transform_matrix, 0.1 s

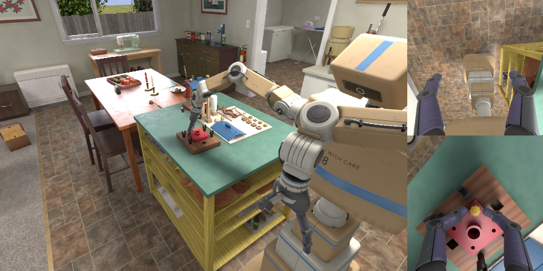R 224 -789 71, 18 -19 -97, -72 -69 0, 28, tips 0 -22 146, 0 23 146. L 408 41 264, 0 0 -100, 0 -100 0, 126, tips 0 75 146, 0 -74 147. Base. Camera 764 242 768, -44 -72 -53, -85 53 -2
right matrix: 0.670 -0.721 0.179 0.224 -0.696 -0.693 -0.187 -0.789 0.258 0.001 -0.966 0.071; gripper: 0.028; thumb: 0.000 -0.022 0.146; index: 0.000 0.023 0.146
left matrix: 1.000 0.000 -0.001 0.408 0.000 -1.000 0.002 0.041 -0.001 -0.002 -1.000 0.264; gripper: 0.126; thumb: 0.000 0.075 0.146; index: 0.000 -0.074 0.147
base: 0.000 0.000 0.000

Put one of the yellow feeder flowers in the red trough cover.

right matrix: 0.670 -0.721 0.179 0.223 -0.696 -0.693 -0.187 -0.790 0.259 0.001 -0.966 0.083; gripper: 0.043; thumb: 0.000 -0.030 0.146; index: 0.000 0.029 0.146
